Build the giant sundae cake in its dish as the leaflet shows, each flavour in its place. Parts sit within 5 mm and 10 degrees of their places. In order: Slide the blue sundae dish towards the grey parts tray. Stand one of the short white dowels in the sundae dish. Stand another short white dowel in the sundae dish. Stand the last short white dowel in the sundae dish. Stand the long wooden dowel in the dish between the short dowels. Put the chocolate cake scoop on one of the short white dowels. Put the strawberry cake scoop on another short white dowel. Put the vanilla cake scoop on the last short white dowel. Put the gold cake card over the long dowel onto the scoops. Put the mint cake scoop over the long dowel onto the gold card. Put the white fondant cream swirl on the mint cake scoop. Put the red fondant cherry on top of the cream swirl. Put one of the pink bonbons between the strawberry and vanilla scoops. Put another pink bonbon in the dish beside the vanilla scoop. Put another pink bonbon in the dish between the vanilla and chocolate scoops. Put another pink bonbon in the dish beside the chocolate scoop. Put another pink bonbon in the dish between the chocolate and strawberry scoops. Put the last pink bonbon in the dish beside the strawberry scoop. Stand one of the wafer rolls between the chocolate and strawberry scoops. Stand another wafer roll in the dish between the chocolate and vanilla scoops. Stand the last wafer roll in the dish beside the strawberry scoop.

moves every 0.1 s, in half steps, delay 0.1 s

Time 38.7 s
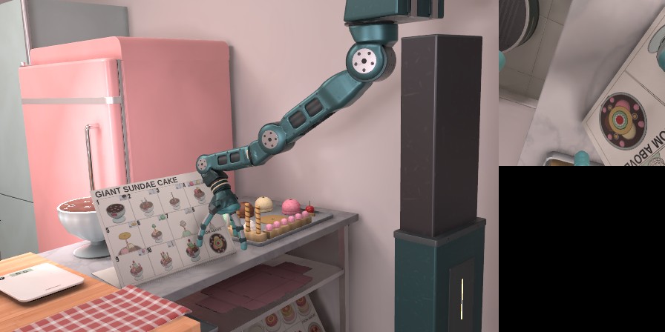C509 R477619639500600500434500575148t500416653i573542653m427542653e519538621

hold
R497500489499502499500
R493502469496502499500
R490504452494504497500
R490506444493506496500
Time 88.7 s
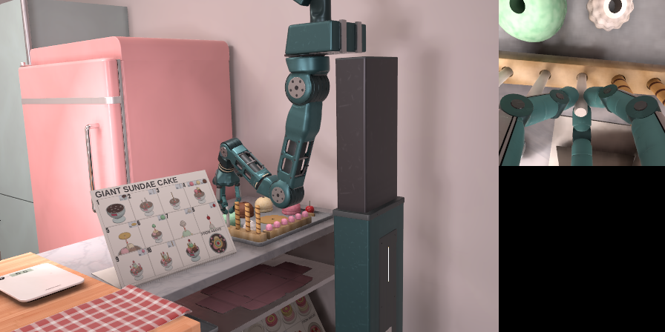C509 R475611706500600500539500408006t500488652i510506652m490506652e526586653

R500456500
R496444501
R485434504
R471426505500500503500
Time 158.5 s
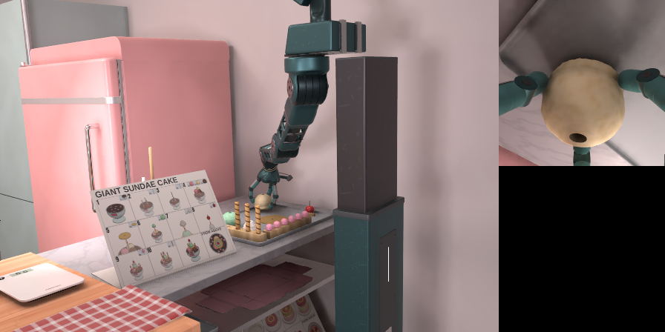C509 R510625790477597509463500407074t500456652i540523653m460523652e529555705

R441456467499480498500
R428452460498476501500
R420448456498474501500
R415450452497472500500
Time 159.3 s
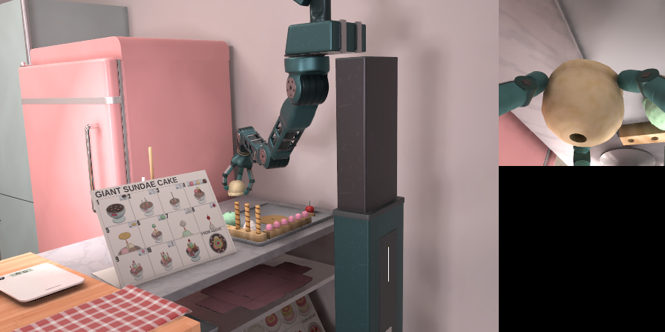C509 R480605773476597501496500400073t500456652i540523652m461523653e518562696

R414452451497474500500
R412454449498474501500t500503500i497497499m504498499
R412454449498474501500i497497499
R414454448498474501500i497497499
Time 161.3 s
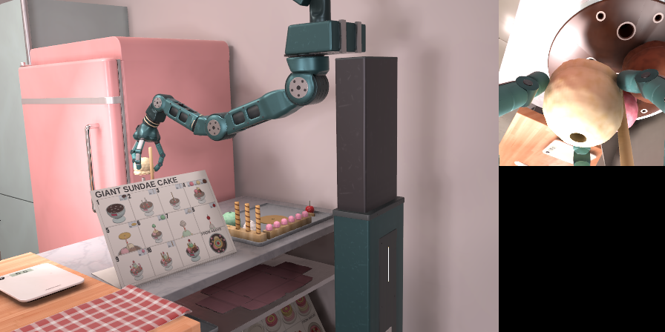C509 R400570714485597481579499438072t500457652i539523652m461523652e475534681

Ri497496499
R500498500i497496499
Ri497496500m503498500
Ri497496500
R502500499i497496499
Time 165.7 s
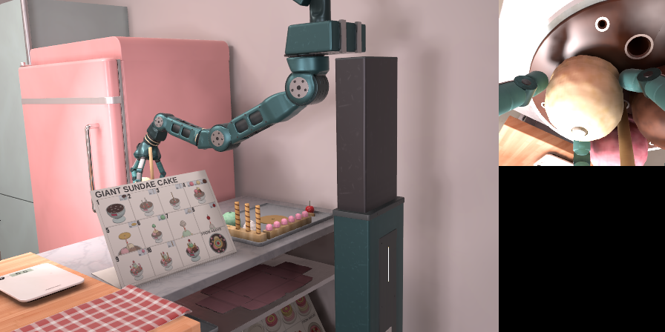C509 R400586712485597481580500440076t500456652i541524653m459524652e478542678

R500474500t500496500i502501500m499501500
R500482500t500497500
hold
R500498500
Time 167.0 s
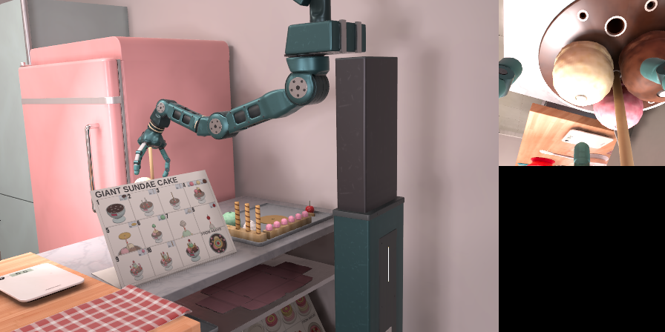C509 R403574717481592465563484424124t500429652i561535653m439535653e478532686

R551496539453566501500
R555502535456570502500
R556506533456570502500
R559512530457570503500
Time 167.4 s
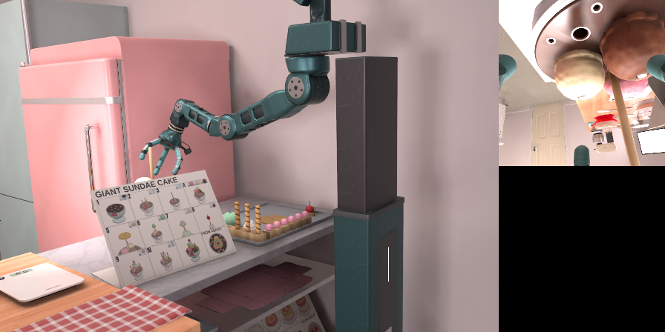C509 R413572725458576451522456413131t500426652i564537653m436537653e487537693

R562516528458572505500
R564518524459572506500
R564520524461572508500
R566522522461572508500
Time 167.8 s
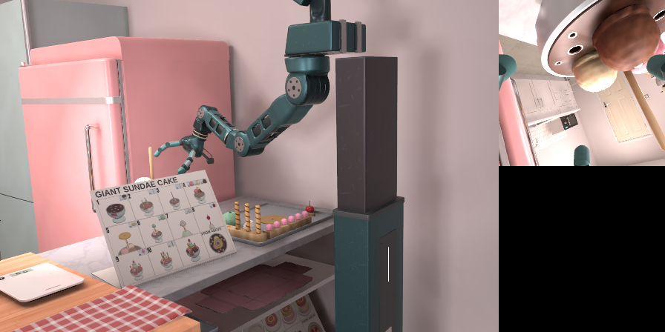C509 R425575732431560459481431430131t500426652i564537653m436537653e500552694

R566526520461572508500
R568528518461572508500
R568530516459572509500
R568530516459572509500
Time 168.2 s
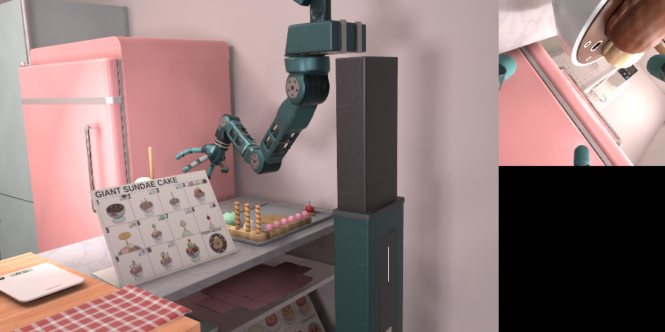C509 R439580737413547487458414470131t500426652i564537653m436537653e513566688

R568532516462572509500
R568534513461572508500
R568534513459572509500
R568534513459572509500
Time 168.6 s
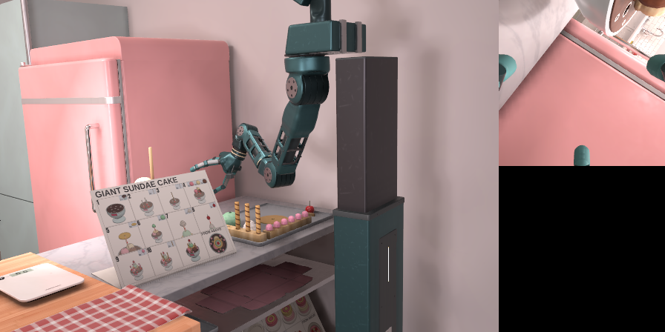C509 R454586741412543523461410519131t500426652i564537653m436537653e523576678

R567536511456570509500
R567538511456570509500
R567538511456570506500
R566538510454570506500
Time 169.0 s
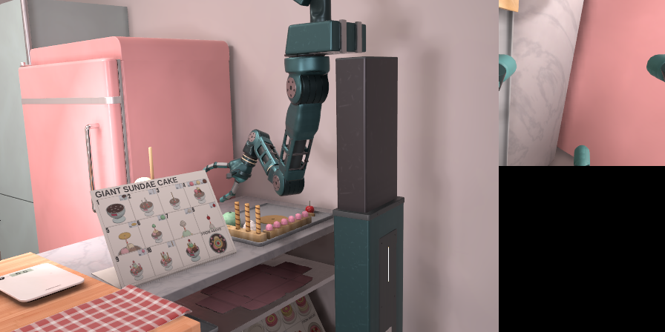C509 R469594744429549551488421560131t500426652i564537653m436537653e530581671

R564536511454570506500
R564536511454570506500
R563538509452568504500
R562538508451568502500
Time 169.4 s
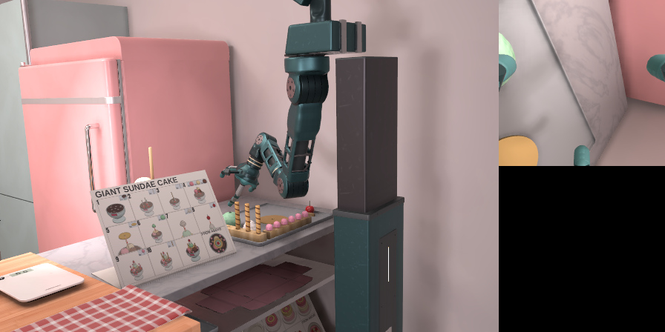C509 R483602747457566561528446579131t500426652i564537653m436537653e533583669

R561536511451568502500
R559534510451568502500
R559534510451568502500
R559534510451568502500
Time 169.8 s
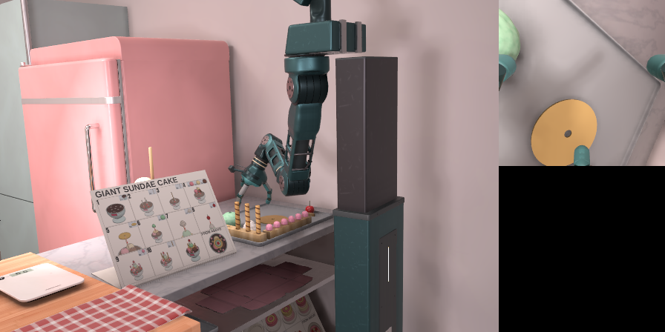C509 R497611748483586548567474569131t500426652i564537653m436537653e534581673

R556534510453568501500
R551532511456566502500
R549530510461560502500
R542524508470552503500
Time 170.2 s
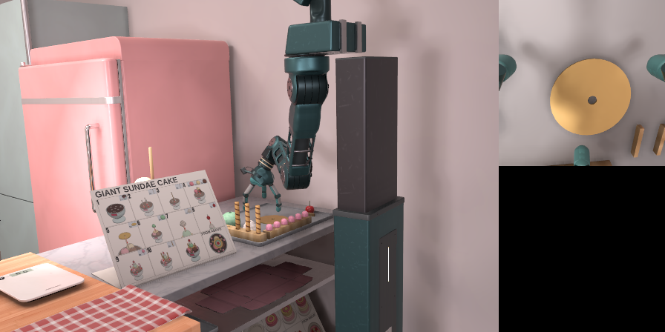C509 R509618749499598520594494533131t500426652i564537653m436537653e536577681

R536520507478542502500
R525514506486530501500
R518510504491520502500
R508506501
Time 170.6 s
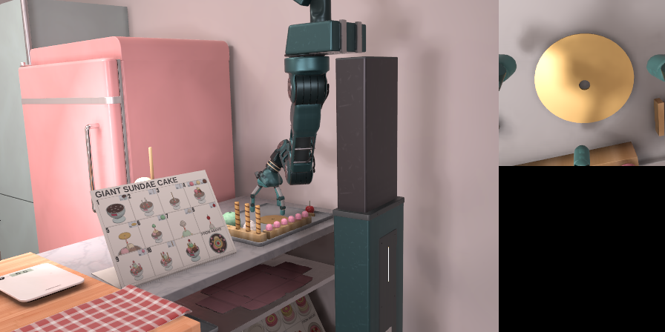C509 R517623751501600501600499503131t500426652i564537653m436537653e539575685

hold
R500500500500500500500
hold
R500500500t500502500i499499500m501499500
R500504500t500505501i497498501m504498501
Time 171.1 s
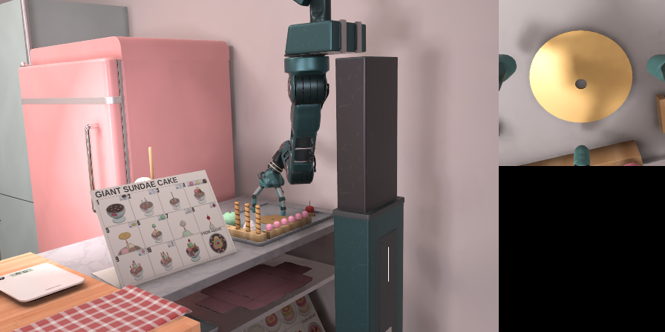C509 R518624751500600499600500498131t500426652i564537653m436537653e540575685

R498510501t500506501i495497501m505497501
R497512500t500501500i500500499m501500500
R497512500t500502500i497498500m503498500
R500512500t500497499i502501499m498501499
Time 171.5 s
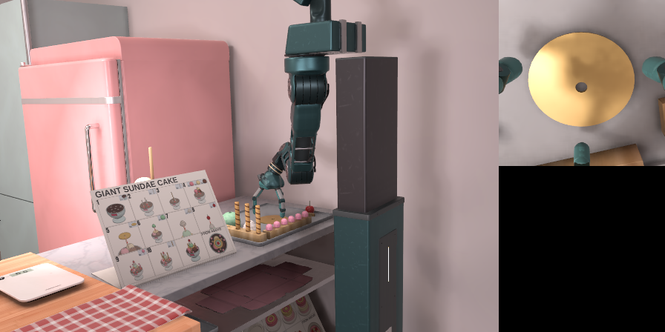C509 R518626751500600500600500498123t500431653i561535653m440535653e540575685

R500512500502502499500
R500510500
R497510500500500500500
R497512500
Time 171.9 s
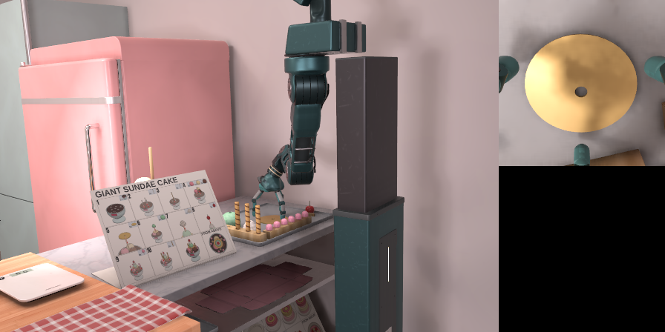C509 R518628751501600500600499498126t500428652i562536653m439535652e540575685

R500512500
R500512500
R500512500
R500512500
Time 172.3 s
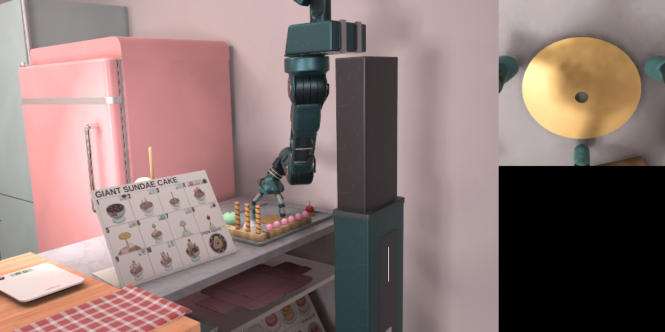C509 R518631751501600500600499498126t500428652i562536652m438536652e540575685

R500510500
R500510500
R500512497
R500500500
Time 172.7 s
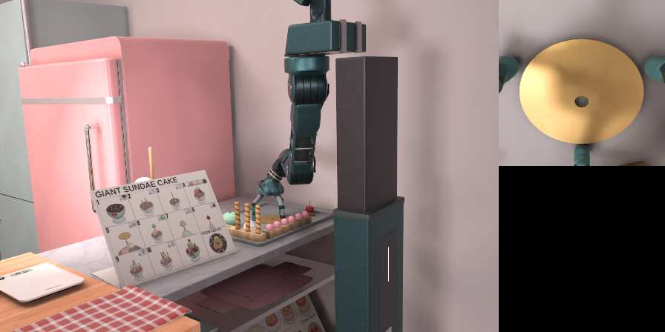C509 R518632751501600500600499498127t500428652i562536652m438536652e540575685

hold
hold
hold
hold
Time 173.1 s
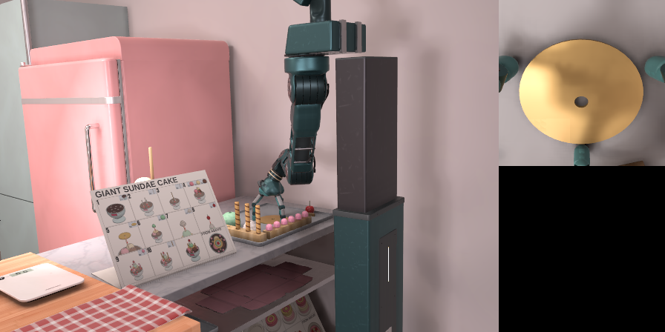C509 R518632751501600500600499498127t500428652i562536652m438536652e540575685

hold
R499498498t500507500i496498500m504497500
R499496498i495497500m505497500
Rm505497500
Ri495497500m505497500
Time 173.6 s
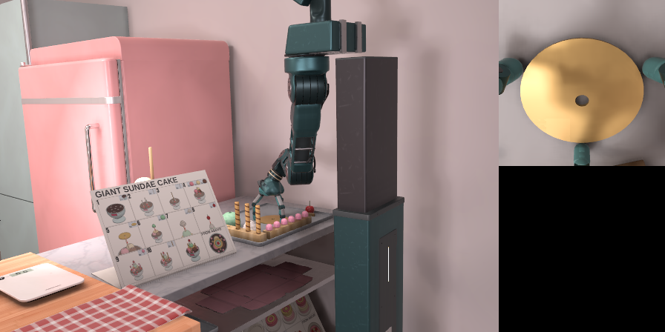C509 R518632751501600500600499498119t500433652i559534652m441534652e540575685

Ri495497500m505497500
Rt500501500i495497500m505497500
Rt500503500i495497500m505497500
Rt500504500i495497500m505497500
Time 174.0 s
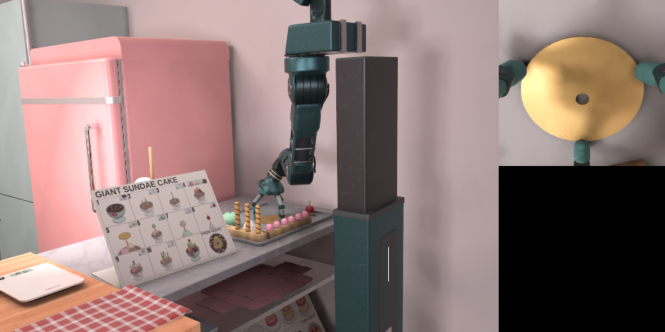C509 R518631751501600500600499498109t500435652i554531652m446531652e540575685

Rt500504500i495497500m505497500
Rt500504500i495497500m506497500
Ri495497500m501499500
Rt500504500i499499500
Rt500504500
Rm501499501
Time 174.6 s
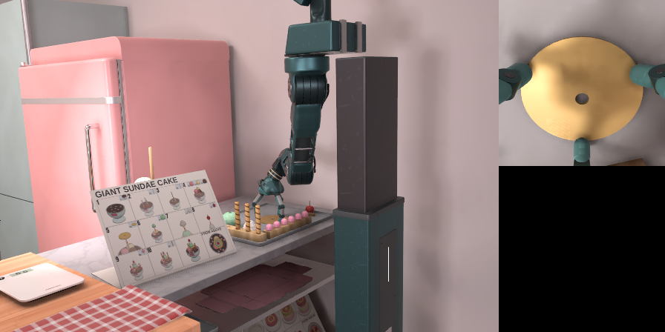C509 R518631751501600500600499498100t500442652i550529652m448530652e540575685

Rt500503501
Rt500503500
R500502500
Rt500503500
Rt500504500
Rt500503500i495497500m504498500
Rt500510500i486492500m513492500
Rt500516498i478487498m522487498
Rt500519498i475486497m525486497
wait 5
R500490500
R499476498
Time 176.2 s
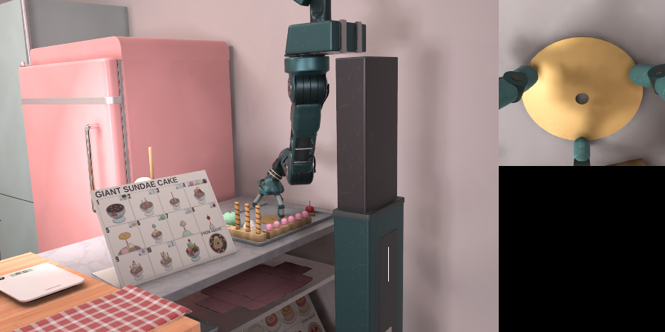C509 R518631751501600500600499498097t500446653i550529652m449530652e540575685

R493460498
R485450494
R467442490
R449434484
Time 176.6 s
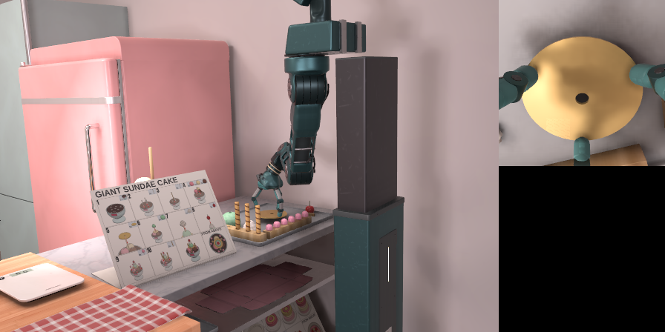C509 R516624750500600500600500498097t500446653i550529652m449530652e539575684

R434430478498500501500
R428426475500500503500
R424426473
R421428473
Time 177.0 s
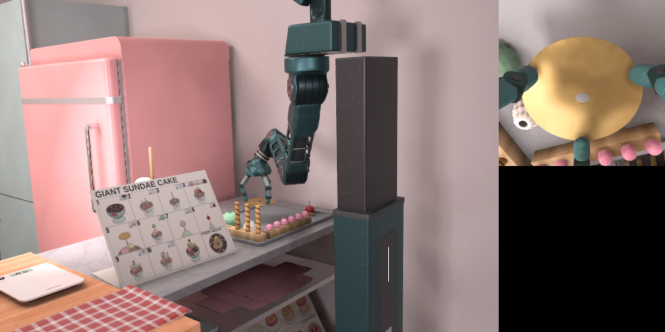C509 R503609746500600500600500498097t500446653i550529652m449530652e533574685

R421430473
R422428472
R422428472
R422430472498502501500
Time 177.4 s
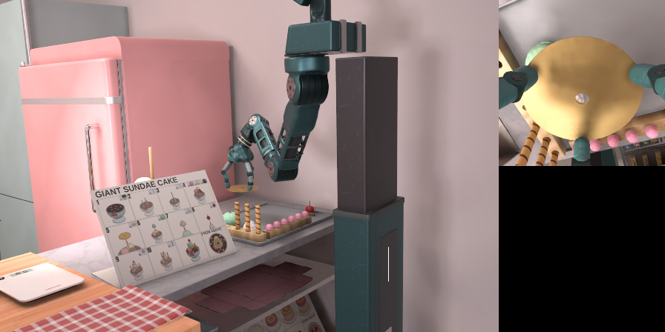C509 R487594740499600500600501498097t500446653i550529652m449530652e524571687

R421430470
R421428470
R423430469
R421430467
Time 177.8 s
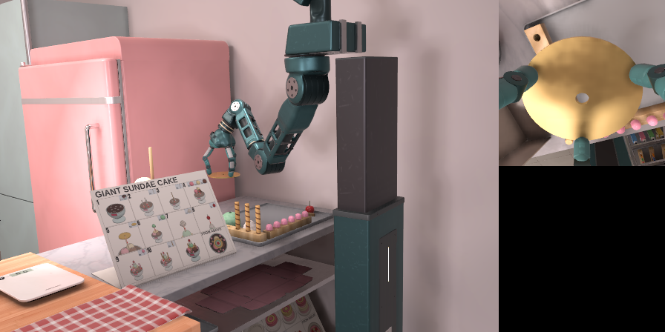C509 R470579734499600500600501497097t500446653i550529652m449530652e513564690

R421430467
R421430467
R420432466
R421432463
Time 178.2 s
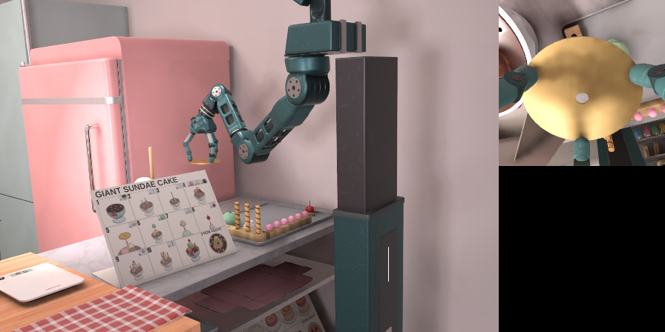C509 R453564727499600500600501497097t500446653i550529652m449530652e500554692

R421434463
R419438461
R416444457
R416452454500498500500
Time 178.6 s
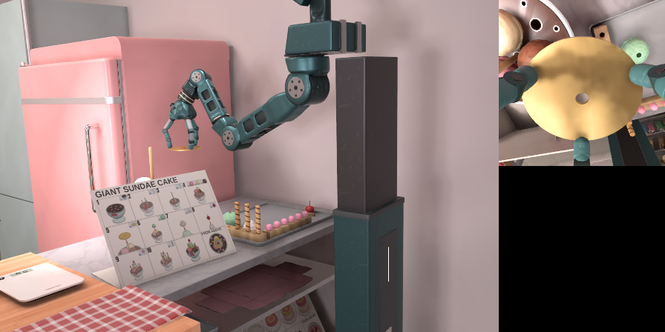C509 R436550719499600500600501497097t500446653i550529652m449530652e486542689

R418466453
R422482455
R434498460
R448510469500498500500
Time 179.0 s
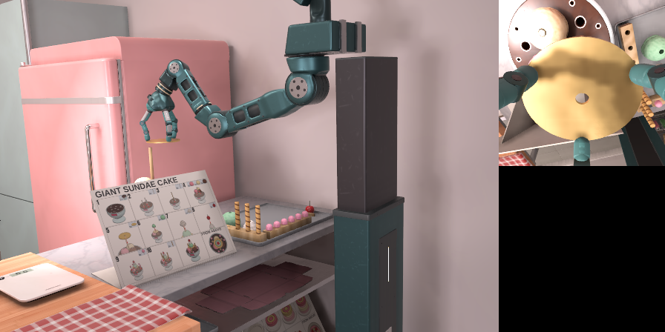C509 R418542709500600499600500498097t500446653i550529652m449530652e475531683

R467514480
R479512486
R491506495501500502500
hold
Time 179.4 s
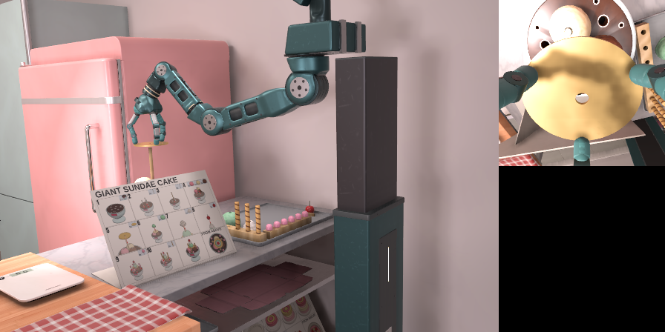C509 R410545704501600499600499498097t500446653i550529652m449530652e472529679

R500500500
hold
hold
R502502499502500499500
R503504500504500499500
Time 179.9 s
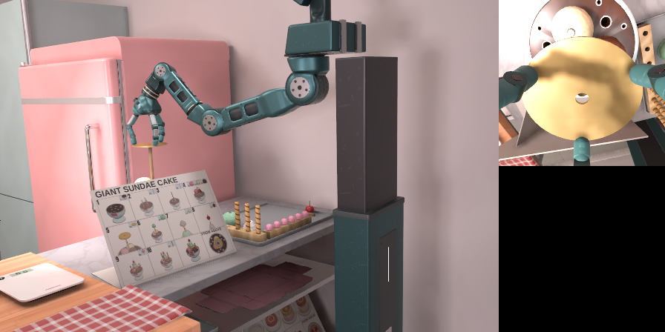C509 R410545704500600500600500498097t500446653i550529652m449530652e472529678

R502508499
R500510500
R500512500
R501512502
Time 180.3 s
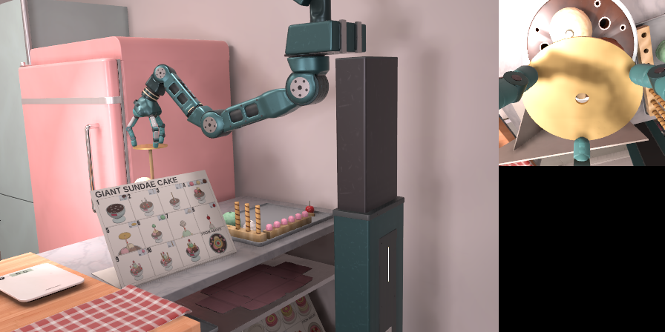C509 R410547704500600502600500499097t500446653i550529652m449530652e472531678

R501512502
R500510500
R500510500
R500508500
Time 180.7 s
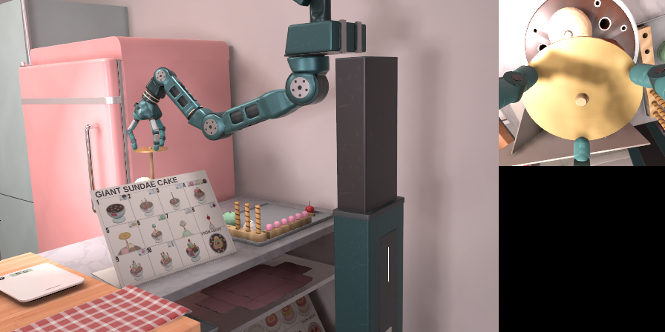C509 R410549704501600502600499499097t500446653i550529652m449530652e473532677

hold
hold
R500502500
R500514500
R502528499
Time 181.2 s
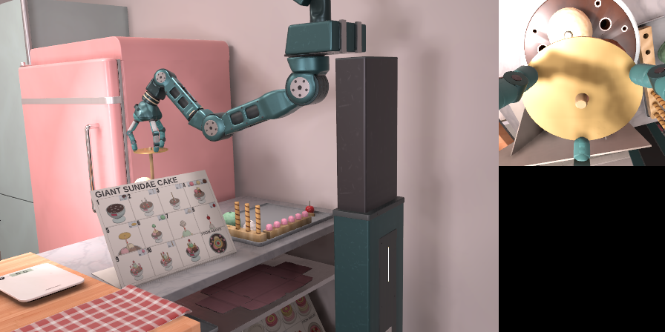C509 R410550704500600502600500499097t500446653i550529652m449530652e473533677

R502548499
R500562500
R500566500
R500564500
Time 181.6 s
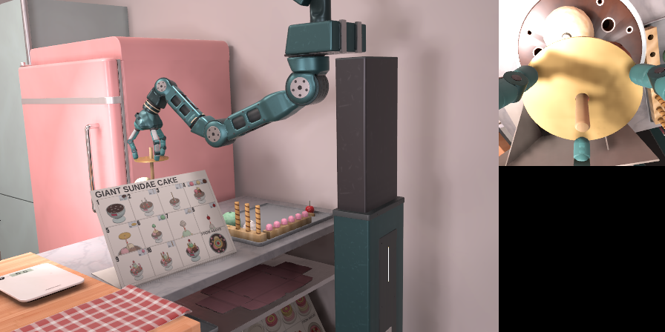C509 R410560704501600502600499499097t500446653i550529652m449530652e475539676

R500554500
R500544500498500501500
R500530500
R500520500
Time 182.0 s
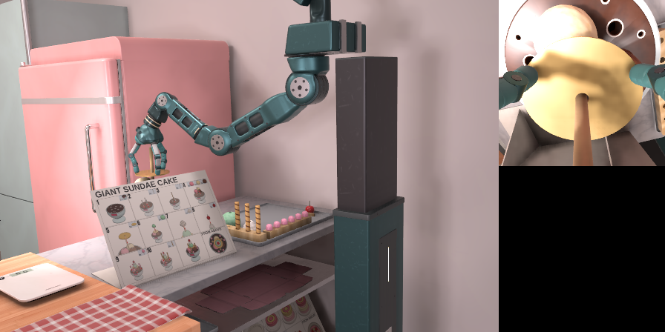C509 R410572704501600501600500499097t500446653i550529652m449530652e478546675

R502512499
hold
hold
R500498500t500518497m524486497
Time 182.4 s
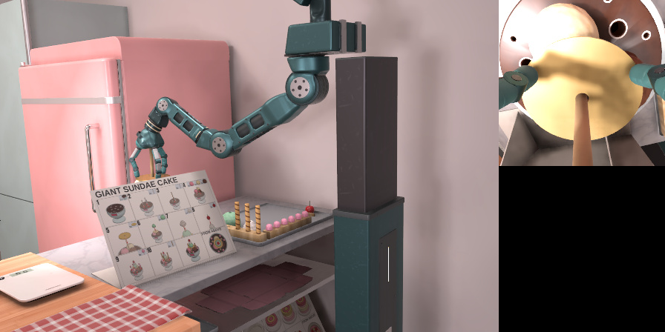C509 R410574704500600501600500499097t500446653i550529652m449530652e479547674

Rt500510499i484491499m516491499
R498492501t500494501i500500501m501500501
R500486500t500484500i511507500m490506500
R500486500t500482500i514508500m487507500
R500488500t500488499i511507499m489506499
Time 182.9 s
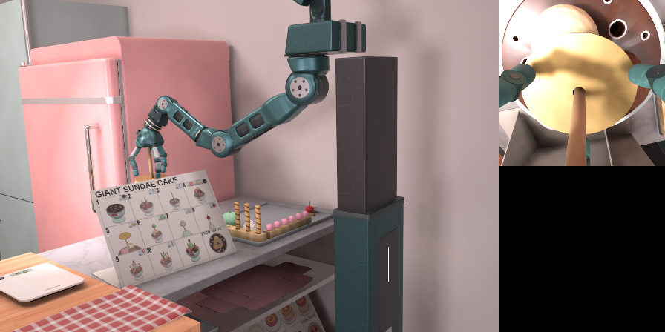C509 R410573704500600501600500499104t500439653i552530653m448530653e478546674

hold
hold
hold
hold
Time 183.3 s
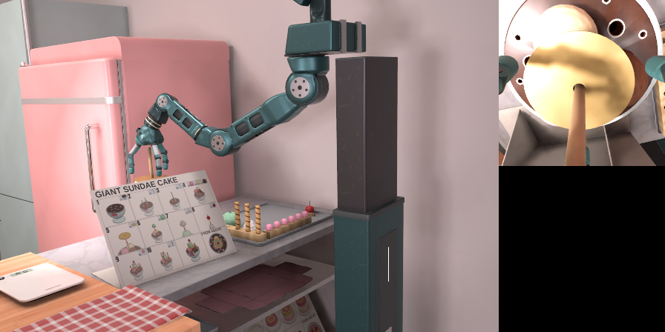C509 R410571704500600501600500499128t500428653i563536652m437536652e478546675

R504490502502500499500t500505500i498499500m503498500
R510478510t500507500i493496500m508496500
R524472522505500496500t500507500i499499500m501499500
R544474534508500494500t500504501i494496501m506497501
